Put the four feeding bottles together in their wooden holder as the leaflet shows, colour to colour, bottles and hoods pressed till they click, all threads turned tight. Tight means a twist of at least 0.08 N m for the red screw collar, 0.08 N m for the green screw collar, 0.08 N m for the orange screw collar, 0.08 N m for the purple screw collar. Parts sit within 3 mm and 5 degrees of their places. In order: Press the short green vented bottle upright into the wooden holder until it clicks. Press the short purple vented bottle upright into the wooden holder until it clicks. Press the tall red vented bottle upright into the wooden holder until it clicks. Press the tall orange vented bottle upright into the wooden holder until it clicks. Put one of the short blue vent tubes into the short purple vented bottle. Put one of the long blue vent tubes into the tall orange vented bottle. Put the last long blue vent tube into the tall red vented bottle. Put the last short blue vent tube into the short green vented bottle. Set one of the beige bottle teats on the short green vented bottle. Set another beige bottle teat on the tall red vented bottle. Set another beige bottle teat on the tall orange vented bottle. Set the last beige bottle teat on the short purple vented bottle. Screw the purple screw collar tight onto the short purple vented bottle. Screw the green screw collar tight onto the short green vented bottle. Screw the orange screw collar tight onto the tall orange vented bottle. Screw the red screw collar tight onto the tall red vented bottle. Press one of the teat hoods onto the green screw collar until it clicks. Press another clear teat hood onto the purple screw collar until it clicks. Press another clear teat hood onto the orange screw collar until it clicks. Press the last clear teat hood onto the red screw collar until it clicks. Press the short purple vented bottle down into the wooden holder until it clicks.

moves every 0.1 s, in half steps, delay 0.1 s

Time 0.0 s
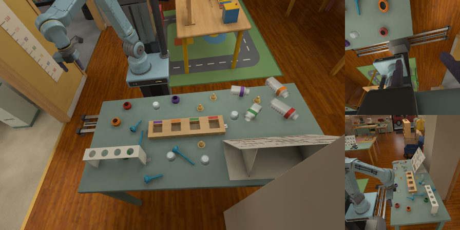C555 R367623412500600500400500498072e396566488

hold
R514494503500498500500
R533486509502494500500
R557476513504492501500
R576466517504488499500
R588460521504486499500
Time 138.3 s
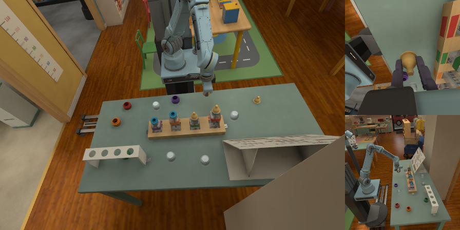C555 R514673402500600500502500400026e504576469

R429446435e471502474
R429452435e474508468
R428456433e475512460
R426460432e476516457
R424466432e475522450
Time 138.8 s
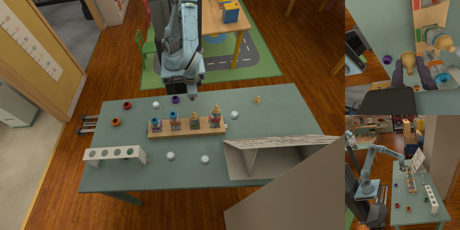C555 R494659384500600499502499400026e496579459

R424478430498500500500e474528446
R426490430
R439506445
R456518463
R477514481
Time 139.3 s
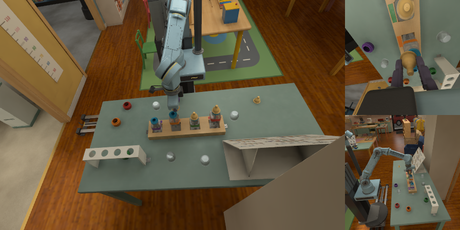C555 R477656368500600499502499400026e490585448

hold
R502500500
hold
hold
hold
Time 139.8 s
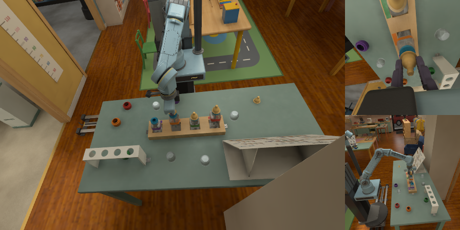C555 R474657366500600498502498400026e489587445

R500506500498498498500
R500510502
R500512502498500498500
R500514500
R500514500
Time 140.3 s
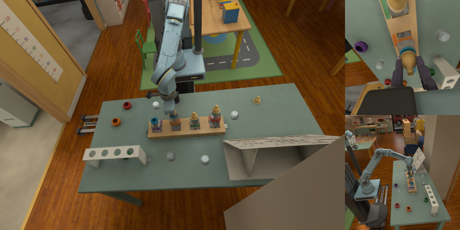C555 R474660366502600497502497400026e489587445

R500512500
hold
R500502500
hold
hold
R500500500500500500511
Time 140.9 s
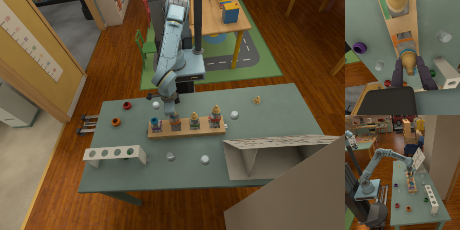C555 R474662366502600497502497400026e489587444

hold
hold
hold
hold
hold
R499478504
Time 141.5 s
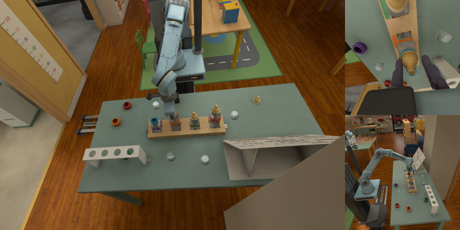C555 R474662366502600497502497400037e489587444

R504454509
R531446516
R565456521
R586478527502500500500e540486532
R591498532
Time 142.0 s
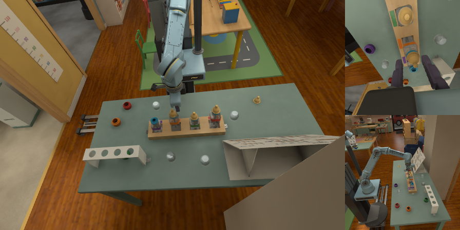C555 R486651371502600497502497400037e493583452

R598512532
R599516534
R598520532502500500500
R596522531
R596526531e545506519
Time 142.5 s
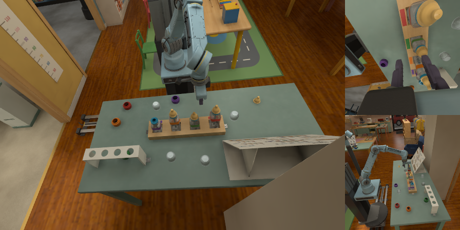C555 R510655379501600498502498400037e501581458

R593528533
R596530531502500502500
R594530531
R594532531
R592532530
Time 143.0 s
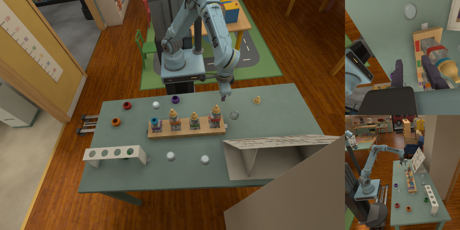C555 R539664388500600499502499400037e516585463

R592534530e551524512
R592534530e555528511
R592536530
R588538530502500500500
R590540530
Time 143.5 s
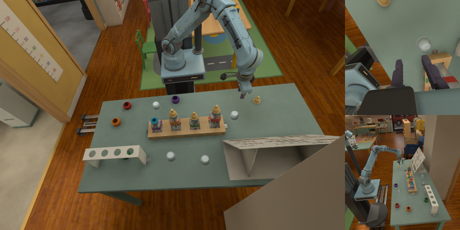C555 R564674397500600500502500400037e530593465

R590542530
R586544529
R582544526e551546508
R567540521500500500500
R546532515
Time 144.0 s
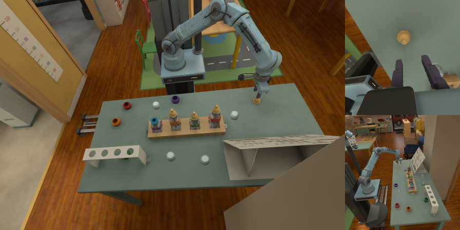C555 R587685404500600500502500400037e543604467

R523518509
R505506503
hold
hold
R498530500
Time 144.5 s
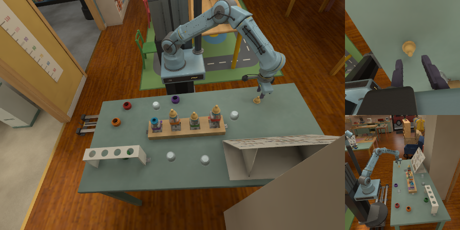C555 R590688406500600500502500400037e545606467

R496558499
R496560497
R498542498
R499526496
R501514494
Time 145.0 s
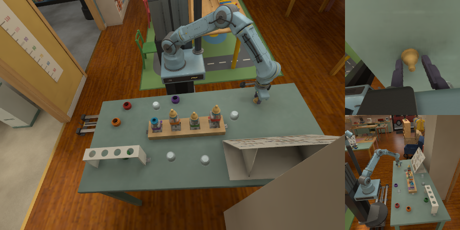C555 R589700405500600500503500400037e547611464

hold
R500502500
R500500500500500500487
hold
hold
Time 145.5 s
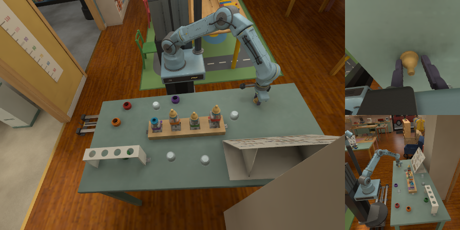C555 R589701404500600500502500400033e547612463

hold
R500498500500500500494
hold
R500500500
hold
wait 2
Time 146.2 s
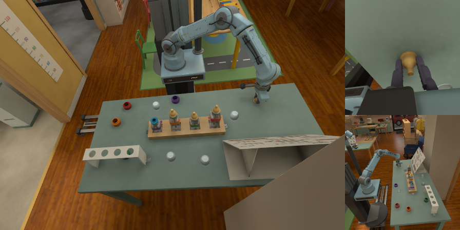C555 R589701404500600500502500400026e547612463

R495478507500504500500
R485454513500508500500
R458440518500518500500e477448532
R431440519500528502500
R412448511500530502500
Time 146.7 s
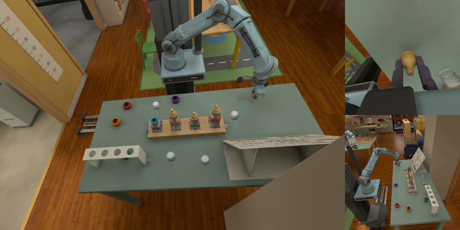C555 R581690408500600500489500401026e542601470

R400454501500532500500
R396462490500532500500
R395464485500532502500e458460508
R396468481502532502500e460468504
R398472480500532500500e460472498
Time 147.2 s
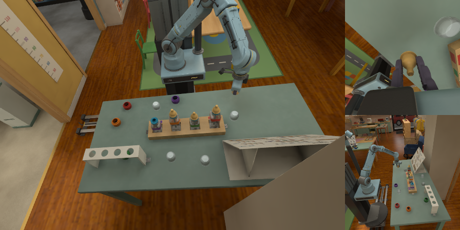C555 R553679406499600500460499409026e529588473

R395474475500532500500
R393476473500532502500
R396478471500532502500
R398478470500532500500
R398480468500532500500e473494482
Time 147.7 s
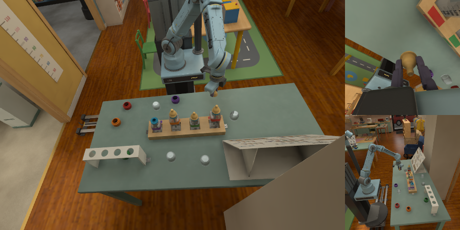C555 R524672398499600499433499425026e517582470

R398482468500532502500
R399484466500532502500
R399484464500530500500
R399486462500530500500
R400488460500532502500e478514457
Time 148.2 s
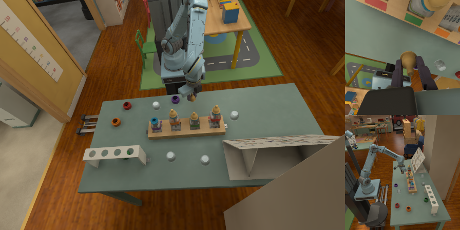C555 R495667388499600500414499449026e509582462

R401490456500532502500e479520451
R401492454498532500500e474522448
R401494452498532500500
R402496448500532502500
R409502443500530502500
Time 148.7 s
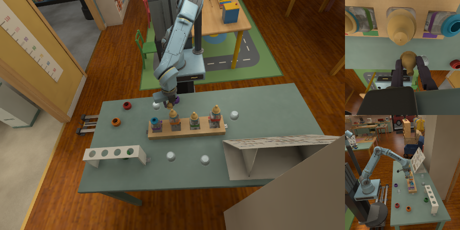C555 R468665375498600500403498477026e501589447

R414506440498530500500
R435510446498526500500
R457510459500520500500
R478506475
R492502490
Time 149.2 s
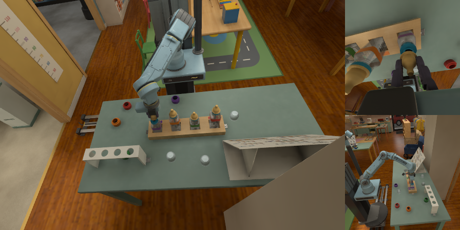C555 R452667363498600500400498498026e492599433

hold
hold
R502508500498502502500
R504514501496502501500e514504501
R504516499
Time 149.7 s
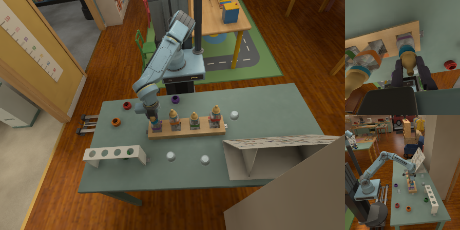C555 R453669363497600498400497499026e493599433

R502516498
R498512500
R498510502
hold
hold
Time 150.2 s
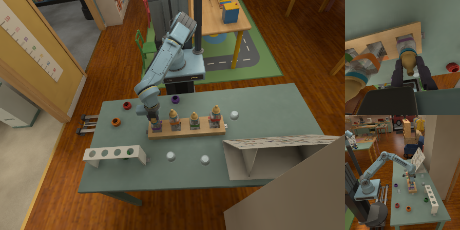C555 R453672363497600498400497499026e494600432

R500502500
hold
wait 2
R500500500500500500511
hold
hold
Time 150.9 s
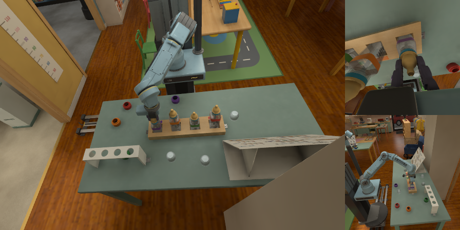C555 R453672363497600498400497499035e494600432

hold
hold
hold
R504486499
R508472500
R506466501
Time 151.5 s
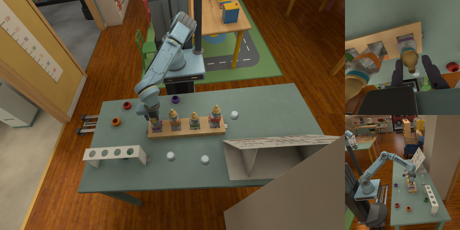C555 R454669363497600498400497499038e494599433

R502470500
R498482500
hold
R500500500
hold
hold
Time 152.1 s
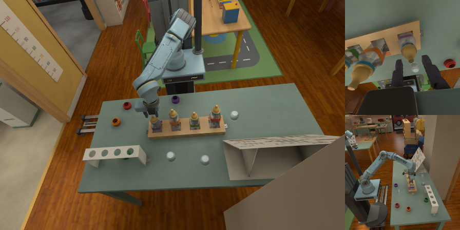C555 R454665363497600498400497499038e493598435

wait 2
Re485488505
Re471480511
Re467480512
R502500500e469484510
Re469484510
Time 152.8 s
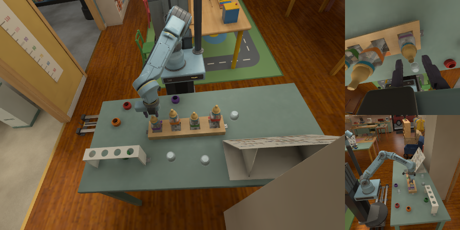C555 R454665363497600498400497499038e488595436

Re467486510
Re468488508
Re468488508
Re468490506
Re470492506
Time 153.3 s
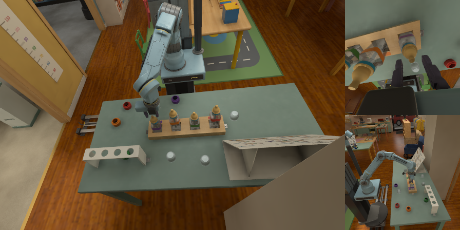C555 R454665363497600498400497499038e480591439

R502500498500498500500e470494506
Re472494507
hold
hold
hold
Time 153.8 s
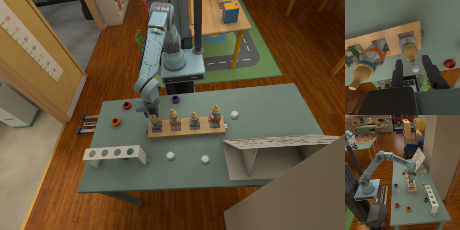C555 R454665363497600498400497498038e473589440

R509498518502500500521
R521498539504500499500
R533508560506500499500
R539524571508500500500
R542536578508500500500
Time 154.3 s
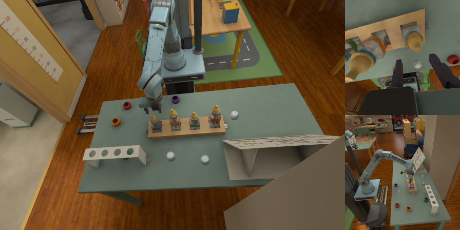C555 R459666372497600502400497498059e476584447

R541542580508500500500
R540546575509500498500
R541550573511500498500
R540550575510500500500
R539550573508500500500
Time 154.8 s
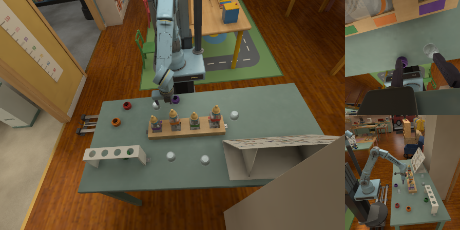C555 R470679393498599510400498498059e480579454

R539548573509500498500
R537546569509500498500
R530536555506500499500
R521526541506500501500
R512514523
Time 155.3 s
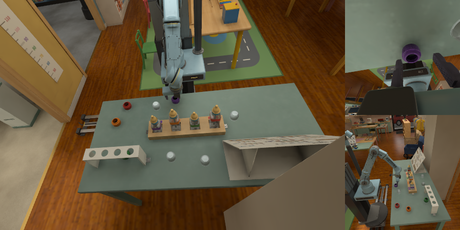C555 R480691411499599516400500498059e484578456

hold
R500500500
hold
R500502500
R498518502
R497532505500500498500
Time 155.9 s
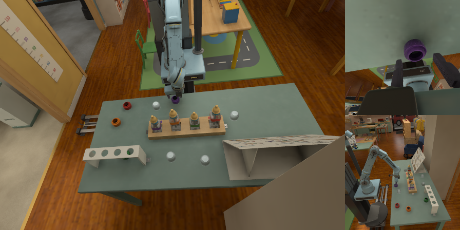C555 R481693413499598518400499498059e484579455

R499534506
R497526505
R495516503
R494508501
hold
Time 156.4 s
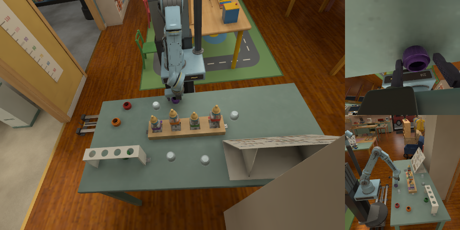C555 R480700414500598518400500498059e484582451

hold
R500500500500500500486
hold
hold
hold
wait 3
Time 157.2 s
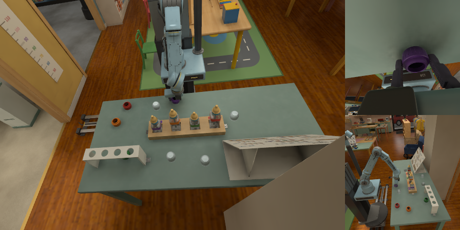C555 R479700414500598518400500498049e484582451

hold
R500500500500500500494
hold
hold
R500478500500494500500
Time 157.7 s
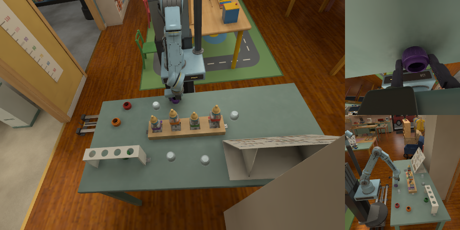C555 R479700414500598518400500498049e484582451

R496452497498484500500
R489430486495462497500
R480420469495442497500
R470416455495432497500
R465424448494430499500
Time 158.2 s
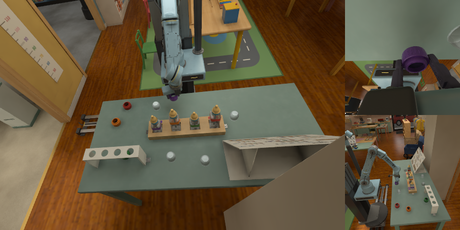C555 R477685410497599514405501470049e480576460

R460430443496430499500
R455430438496428499500
R454438434498428502500
R450442431497428504500
R451450429499428504500
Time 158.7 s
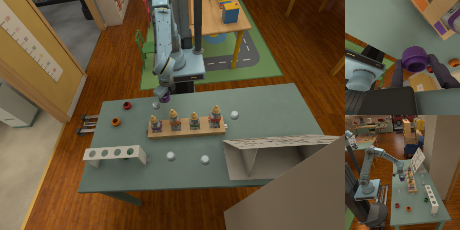C555 R464664393490599506450500413049e472575461

R447454426501428504500
R446468424501430506500
R448480424501432506500
R459500441501444506500
R471516460501460504500
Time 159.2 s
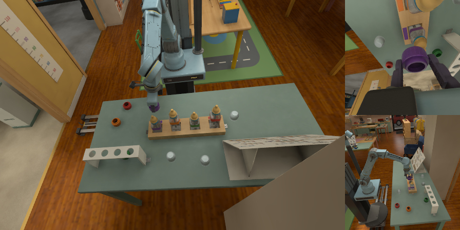C555 R450655372483599498513500401049e464581451

R485514481502478502500
hold
R502500500
hold
hold
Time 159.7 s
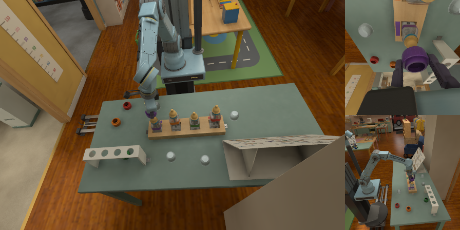C555 R447657369482598497527502404049e463583448

hold
R500520498
R498540498498500500500
R498554498
R500552500
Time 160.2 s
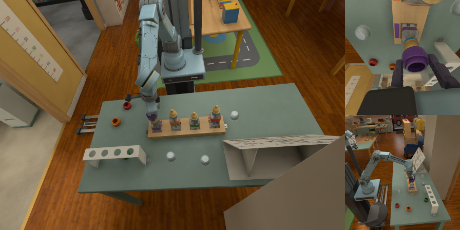C555 R447663368482598496527501404049e463584447

R500544500
R500530500
R500518500
R500510500
R500504500
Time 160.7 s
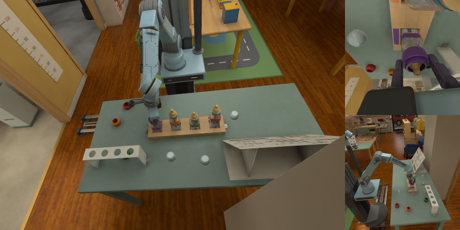C555 R447672368482598496527501404049e462587444

hold
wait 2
R500504500
R502506500500504500500
R506508501500528500500
R512506500500556500500
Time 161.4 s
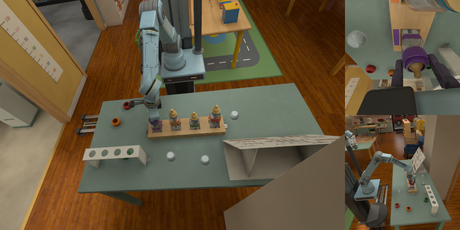C555 R447673368482598497524501403049e463587443

R516506499500580500500
R521508496500598500500
R522508492500606500500
R519508487500606500500e531532467
R518508483500608500500
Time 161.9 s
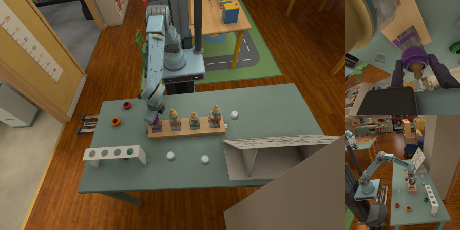C555 R452673368484598509452500412049e469591438

R514506480500608500500
R509506477500606498500
R505506476500610498500
R501506476500610500500
R496508477500606500500
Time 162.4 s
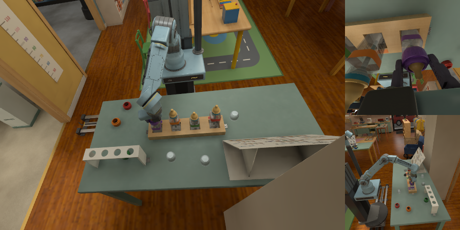C555 R455673362501598518400500505049e474601429

R490506478500608498500
R486506479498608498500
R483506482498608500500
R480508486500608500500e517506495
R478508489500610498500
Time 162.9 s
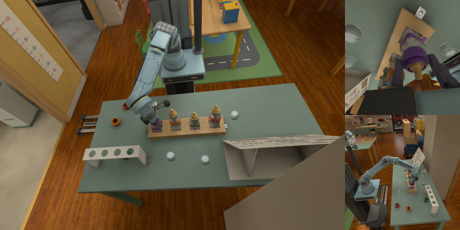C555 R452673357516598508452500588049e475604426

R477506493498606500500
R476506499498608500500
R477506504498606500500
R478506508498610500500
R479506512500608500500e558508503
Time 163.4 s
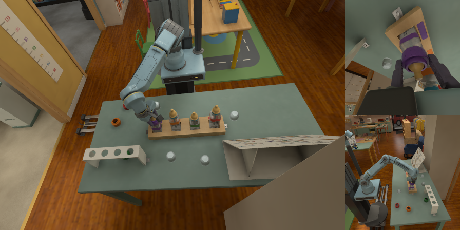C555 R447674357516598491549501587049e484603428

R482506517500608502500
R488506520500606502500
R492508521500608500500
R496508522502606500500
R502508523502610500500
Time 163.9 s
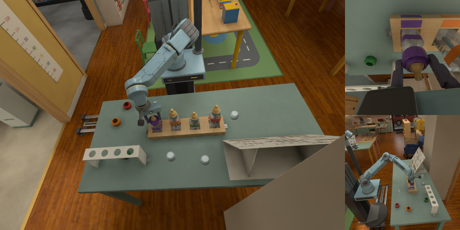C555 R443674361502598482599500515049e498607428

R506508522502608500500
R510506520502608500500e566572486
R515506517500606500500
R514506511502588500500
R513506509502570500500e525558485
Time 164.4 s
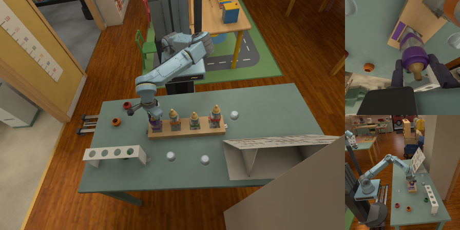C555 R446674367485598490558501418049e516625425

R507506504500538500500e516542489
R502506500500514500500
hold
hold
R500506500500502500510
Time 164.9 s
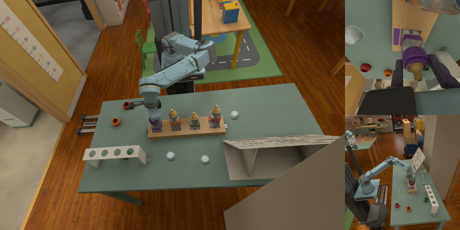C555 R447674368483598494537501407049e518630424

hold
R500504500500500500500
hold
R498500500500496500500
R492498498500472500500
